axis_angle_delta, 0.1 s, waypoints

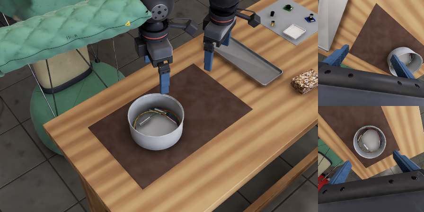R 746 -87 241, 0 0 -100, 94 -34 0, 110. L 749 132 178, 0 0 -100, 36 -93 0, 110. Camera 1296 -510 922, -51 40 -76, 63 77 -2

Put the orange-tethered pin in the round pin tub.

done
